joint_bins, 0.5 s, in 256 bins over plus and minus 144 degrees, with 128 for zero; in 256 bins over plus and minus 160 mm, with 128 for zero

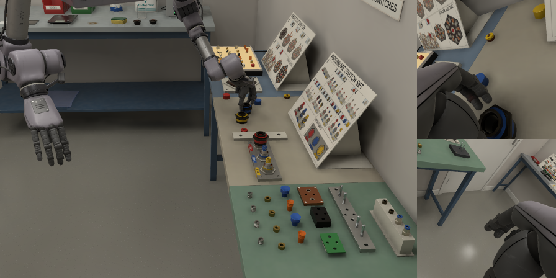R joints -22 12 135 6 -76 9, 350 -300 213, 0 0 -100, 100 0 0, 96, tips 15 -12 123, 26 105 124, 5 106 125, -16 106 122, -40 102 103. L joints -43 30 102 -7 -79 132, 99 529 38, 0 -1 -100, 38 -92 1, 60, tips 15 -9 125, 24 -83 125, 5 -83 126, -11 -40 66, -27 -38 59. Torso joints 694. Base. Camera 1361 -521 781, -72 49 -49, 56 83 1

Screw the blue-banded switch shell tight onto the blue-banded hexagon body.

128 128 128 128 128 128 255 128 128 128 128 128 128 128 128 128 128 128 128 128 128 128 129 127 126 127 129 128 87 128 125 128 127 132 128 128 132 128 128 128 128 128 128 128 128 128 128 128
